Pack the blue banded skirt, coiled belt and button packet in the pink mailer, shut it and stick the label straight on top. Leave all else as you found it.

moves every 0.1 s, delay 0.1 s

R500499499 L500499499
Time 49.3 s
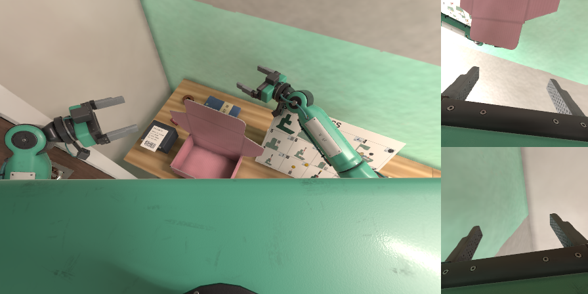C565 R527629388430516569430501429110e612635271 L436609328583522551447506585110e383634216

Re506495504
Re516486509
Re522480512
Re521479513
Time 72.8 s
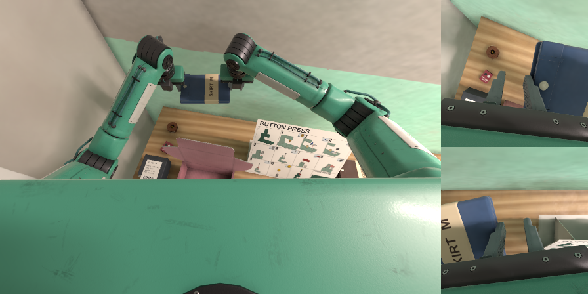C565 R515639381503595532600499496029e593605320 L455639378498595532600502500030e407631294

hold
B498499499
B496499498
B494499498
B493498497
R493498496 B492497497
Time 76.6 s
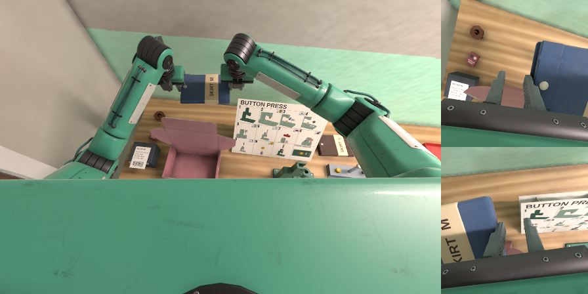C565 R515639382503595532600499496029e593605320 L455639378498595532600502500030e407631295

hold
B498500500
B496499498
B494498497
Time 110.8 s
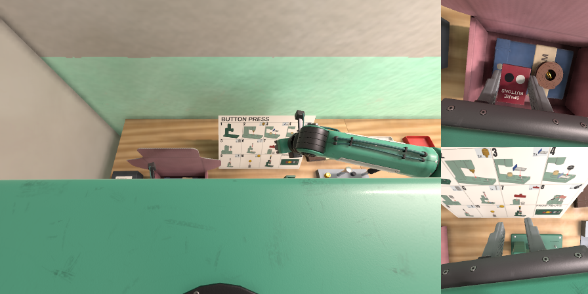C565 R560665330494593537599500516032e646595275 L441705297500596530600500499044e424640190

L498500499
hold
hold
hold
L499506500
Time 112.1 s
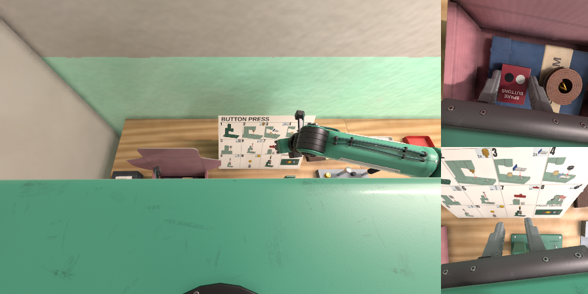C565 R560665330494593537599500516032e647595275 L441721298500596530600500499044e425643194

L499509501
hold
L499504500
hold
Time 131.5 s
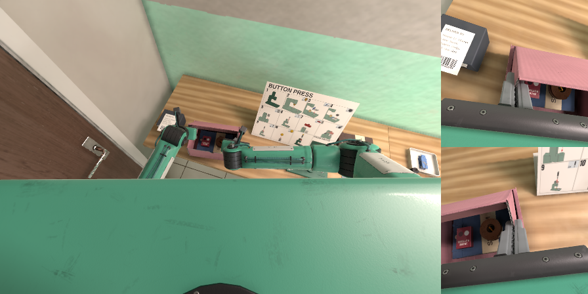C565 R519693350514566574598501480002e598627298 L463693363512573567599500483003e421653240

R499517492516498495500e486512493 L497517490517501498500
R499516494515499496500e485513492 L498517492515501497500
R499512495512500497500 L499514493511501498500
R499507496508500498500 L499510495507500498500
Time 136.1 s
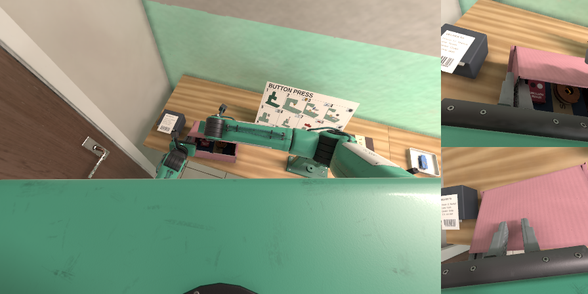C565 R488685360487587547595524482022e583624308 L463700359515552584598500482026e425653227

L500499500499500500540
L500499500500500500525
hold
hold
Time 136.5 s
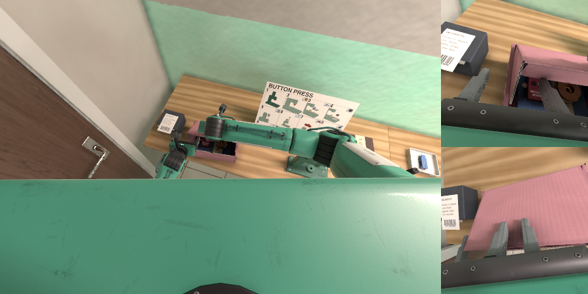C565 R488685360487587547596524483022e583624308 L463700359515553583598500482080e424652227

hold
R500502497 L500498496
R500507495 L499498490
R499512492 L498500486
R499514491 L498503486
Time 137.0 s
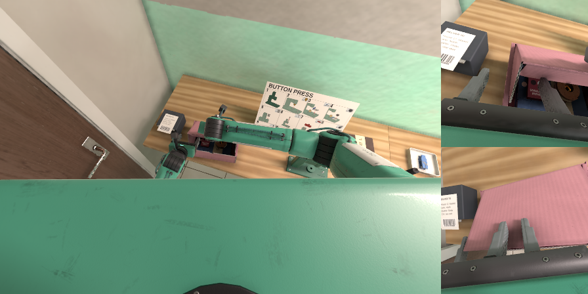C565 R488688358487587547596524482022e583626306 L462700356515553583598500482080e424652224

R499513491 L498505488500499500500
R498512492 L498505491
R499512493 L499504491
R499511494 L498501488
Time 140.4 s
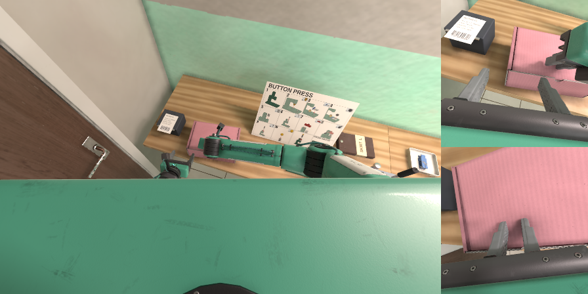C565 R486707353487587548596523482022e577633300 L458695334515553583598500483080e421646202

R500492498e503497504 L495500503499496495500
R501487498e506495505 L490499507498494491500
R504483498e508495504 L488499509496492488494
R508482496e512495502 L485499511495490487500
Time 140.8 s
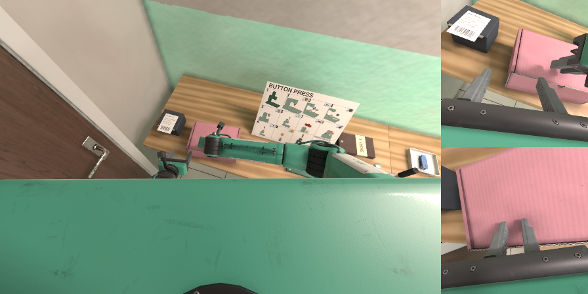C565 R487703352487587547596524482022e580631301 L454695337515554583599488491068e420646204

R511481495e515495501 L485499512495490486494
R518484492e520495499 L483499513496490486500
R523486489e525495496 L481499515496489486500
R528489488e529495494 L480499516495489486500
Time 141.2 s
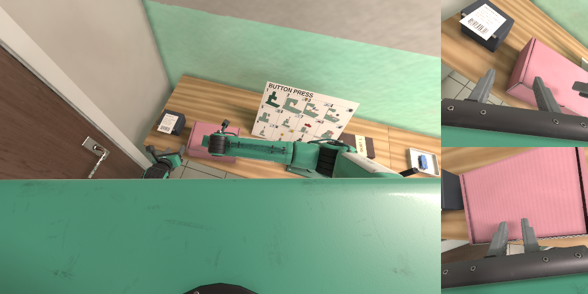C565 R494696349487587547596524482022e589629300 L447695343513557581594467508062e420648209

R530490487e530494493 L479499516495490486500e490503518
R531491486e530493491 L476498517495490486500e488503519
R530490486e530492490 L475498518495489486500e490502520
R530490486e530491490 L476498518495489486500e492503520
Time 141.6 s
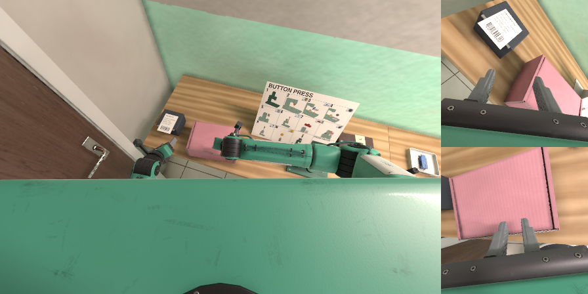C565 R506692344487587547595524482022e602626297 L437695350513560579583450525062e416649216

R530490487500501500500e529490490 L477498517495490486500e494503520
R531491487 L478498516495490485500
R531490486 L480499515496490485500
R530490486 L484499514496490486500
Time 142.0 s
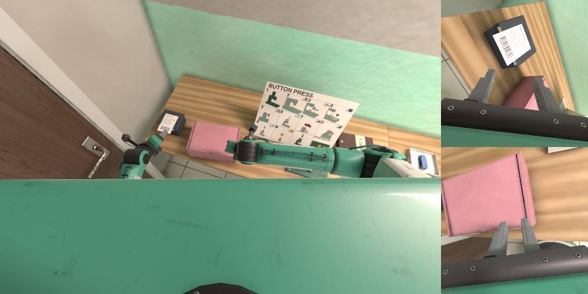C565 R519688338487587547595524482022e615622291 L428695358515563576565436540062e413650224

R530490487 L486500512495490486500
R530490487e528483488 L490500510496490485500
R530490487e527482488 L492502509496490485500
R528491487e526483487 L495502508496491485500
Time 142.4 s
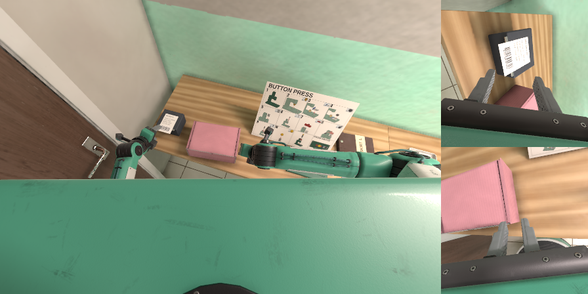C565 R532684333487587547595524482022e627616286 L423695363517564575543427553062e415651229

R526492487 L497504507496491485500
R522493489 L500507510496491486500
R518494491 L503510513497493488500
R515495494 L504512514498496493500
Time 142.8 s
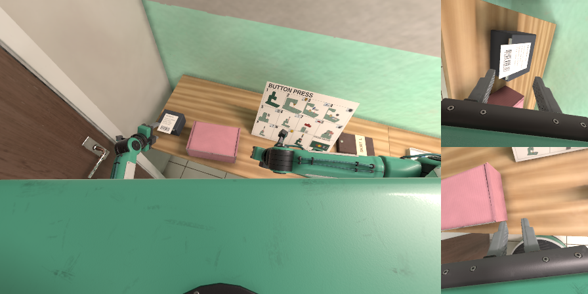C565 R542680329487587547595524482022e635610280 L423699368522564573519423561062e418652235

R511496495 L503511513
R506497496 L502506508
hold
hold
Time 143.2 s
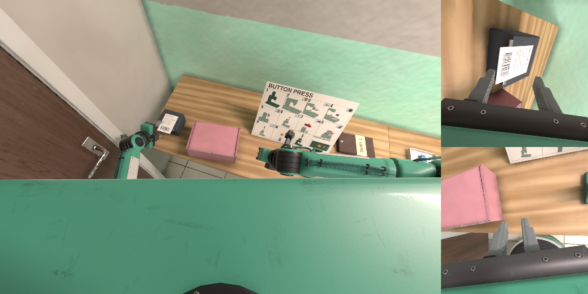C565 R545680328487587547595524482022e638607278 L424702371522565573519424562062e420652239

hold
hold
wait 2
R499500500 L500500500
hold
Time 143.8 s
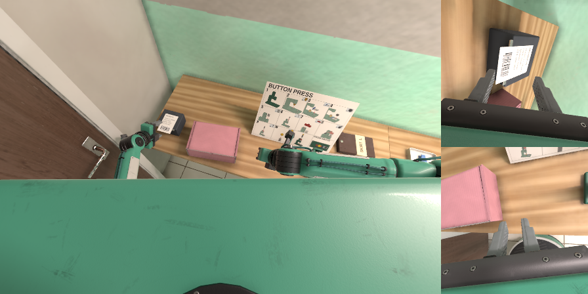C565 R545680328487587547595524482022e638608278 L424702371522565573519424562062e420652239

hold
hold
L501504500
L502509502500501500500
L502511506500502500500
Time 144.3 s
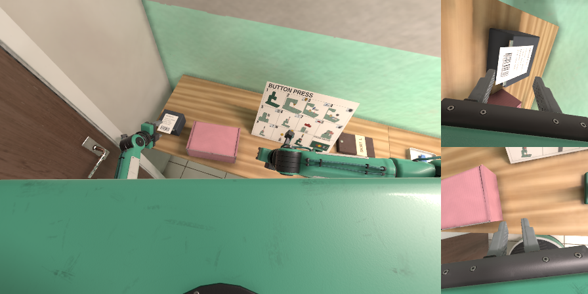C565 R544680328487587547595524482022e638608278 L424703372522564573519424562062e420652241

L502509508
L502509509
L503508509
L503507508
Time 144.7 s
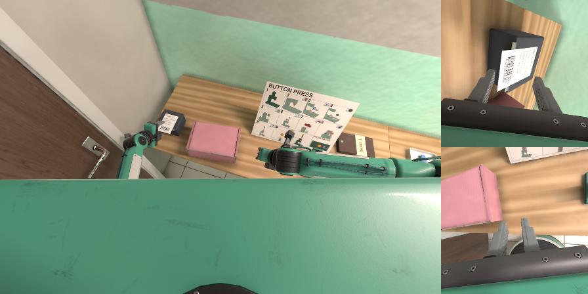C565 R545680328487587547595524482022e638608278 L425707376523564573520424561062e420652245

L503506507
hold
hold
hold
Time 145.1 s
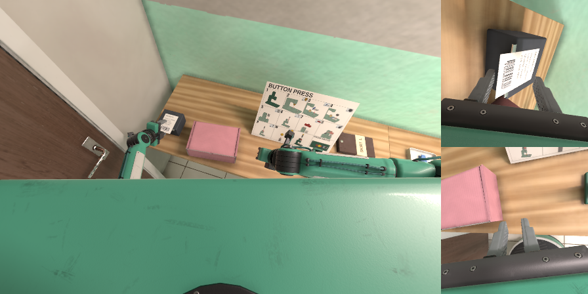C565 R544680328487587547595524482022e638608278 L426710378523565573520424561062e420652248

hold
hold
L499500499500500500460
L499500499500500500460
L500499500500500500460
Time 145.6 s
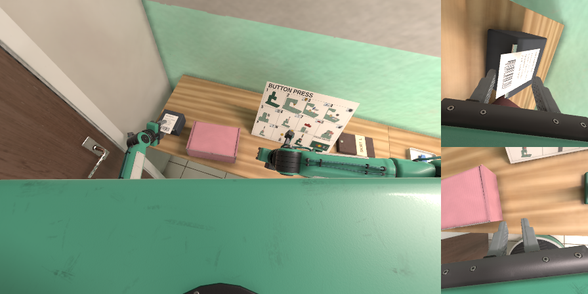C565 R544680328487587547595524482022e638608278 L426710378523565573520424562026e420652248

L500498500500500500463
L500499499
hold
L500495500
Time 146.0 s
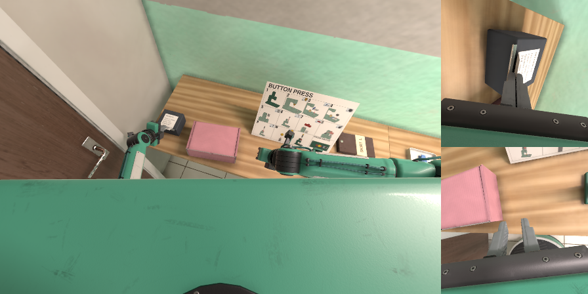C565 R544680328487587547595524482022e638608278 L426710378523565573520424562000e420652248

L500487501
L501479502
L501476503
L501474503
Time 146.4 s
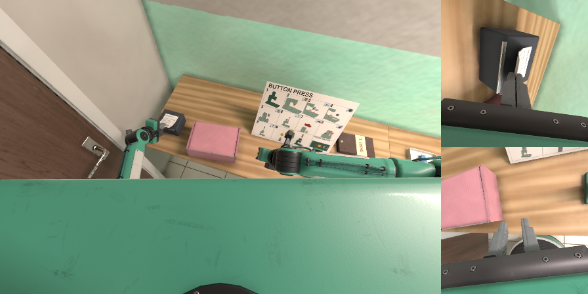C565 R544680328487587547595524482022e637608278 L427703379523565573520424562000e421652248

L501474503
L502474504
L502474504
L502473503
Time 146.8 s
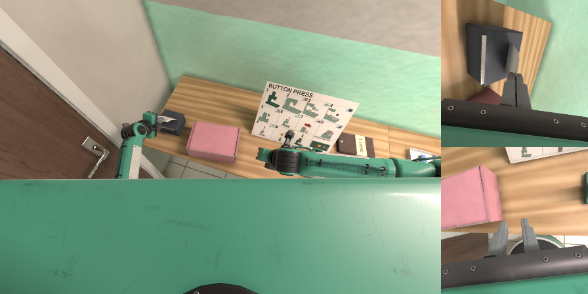C565 R544680328487587547595524482022e638608278 L427691381523565573520424562000e422652249

L502473503
L507473501498500500500
L514472498494500500500
L526474492492500500500
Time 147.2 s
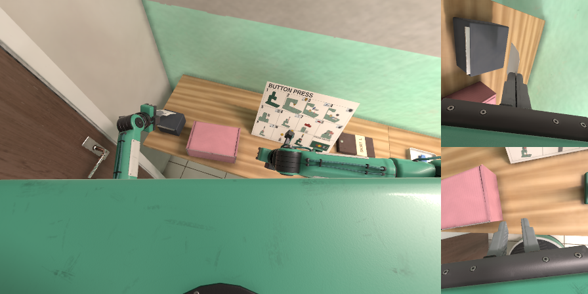C565 R545680328487587547595524482022e638608278 L431681382523568570520426565000e424652251

L540480486492499501500
L549486481493498501500e531503497
L552489479495497502500e534502492
L552491478497497502500
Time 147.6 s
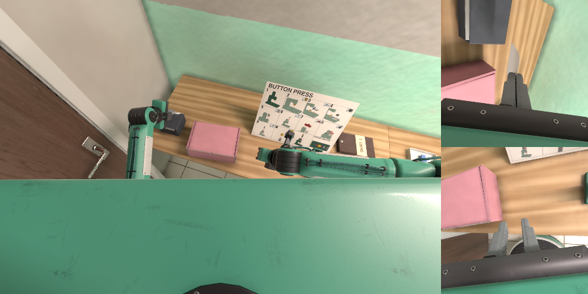C565 R544680328487587547595524482022e637608278 L449674375519575564519434572000e436653249

L552491479499497502500
L552491479500497501500
L551492479502497501500e536497482
L551495480504496500500e520498480
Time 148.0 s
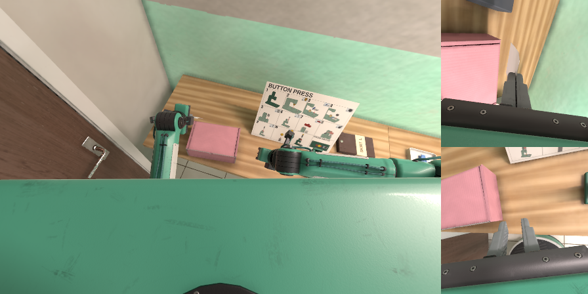C565 R544680328487587547595524482022e637608278 L472670367515575564517434573000e453653242

L551500480507496499500e506499479
L543510483509497498500e499500478
L530522487509498497500e501499478
L517527492507499497500e502499483
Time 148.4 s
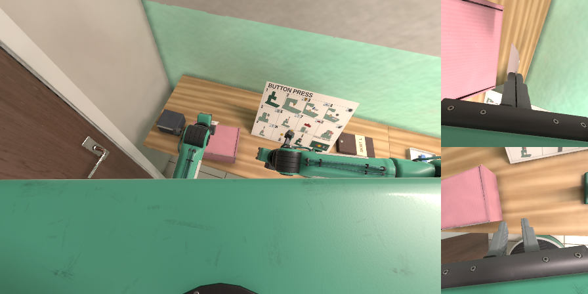C565 R544680328487587547595524482022e637608278 L490674360512567573512426566000e455652233

L507525496
L500518499
hold
hold
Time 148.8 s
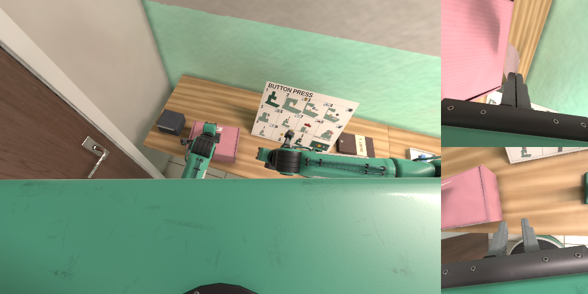C565 R544680328487587547595524482022e637608278 L492682359513565575511424564000e455652230

hold
hold
hold
hold
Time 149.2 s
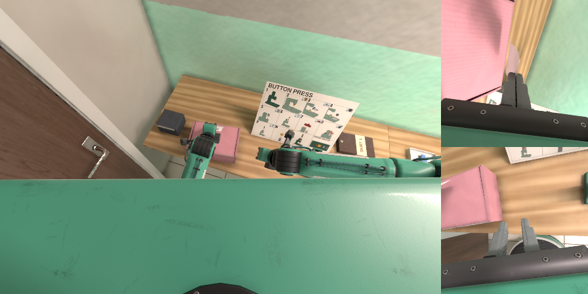C565 R544680328487587547595524482022e637608278 L492682359513565575511424564000e455652230

hold
hold
L496507496
L495515493501501500500
L496520493
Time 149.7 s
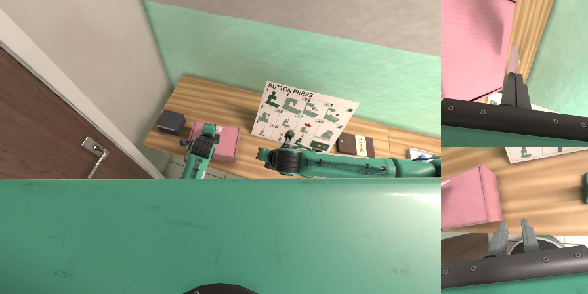C565 R544680328487587547595524482022e637608278 L491686358514564575512423563000e453652229

L497522495
L497521494
L497520491e496500496
L497519490e496500495
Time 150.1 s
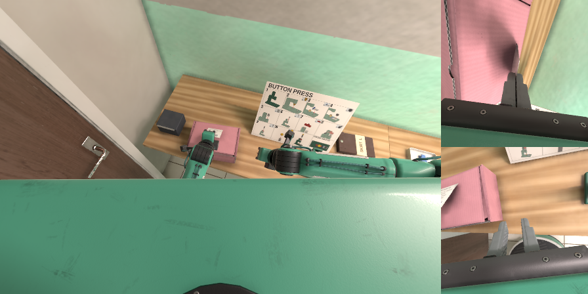C565 R544680328487587547595524482022e637608278 L490694356514564575512423563000e452652226

L497518490e498499495
L498517491e500499496
L498516493e500500498
L498515496
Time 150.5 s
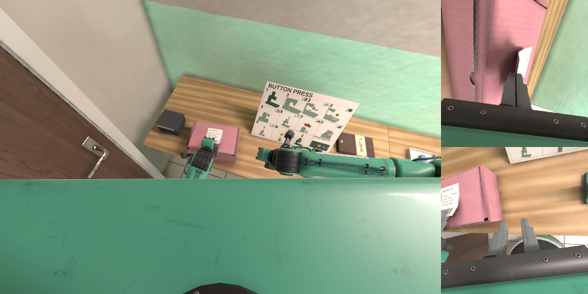C565 R544680328487587547595524482022e637608278 L490702353514564575512423563000e452652224

L499513497
L499512497
R499499499 L499510498
L499506498499500500500
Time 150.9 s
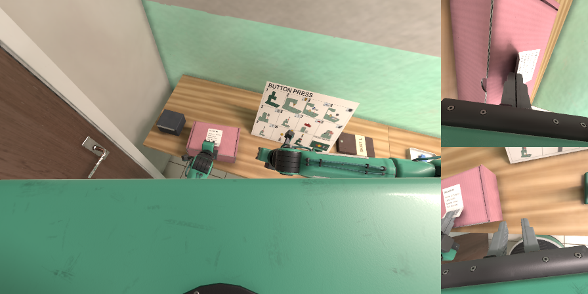C565 R544680328487587547595524482022e637608278 L490707352514563576512423562000e452652224

hold
hold
hold
L499501498498500500513
L499499498
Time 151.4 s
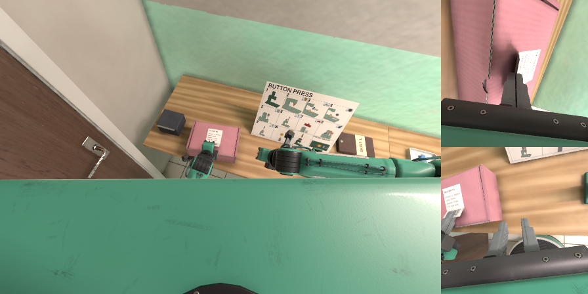C565 R544680328487587547595524482022e637608278 L489707352514564576512423562006e452652224

L499496499
L499495497
L498491493
L497488488
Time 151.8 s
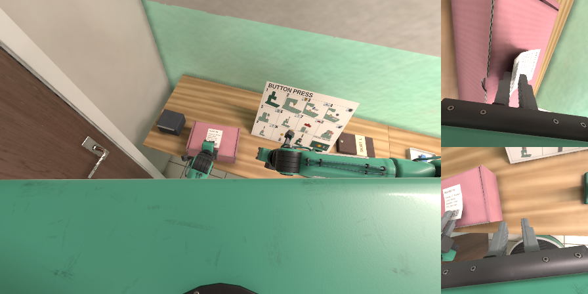C565 R544680328487587547595524482022e637608278 L489705351514564575512423563013e452652223

L497486484499500500500
L497487485497500501500e495498490
L498493495493500502500
L500501507488500502500
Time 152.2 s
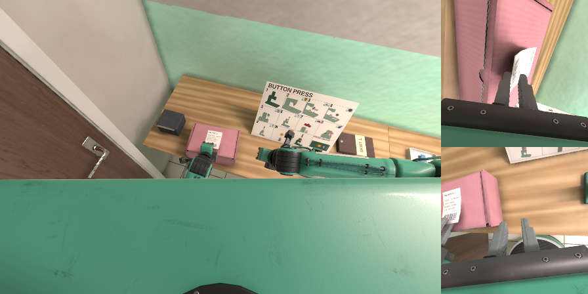C565 R544680328487587547595524482022e637608279 L488701347513568572513427567013e451651220

L502506514485500502500
L503508515484500503500
L502511510489500502500
L500513505
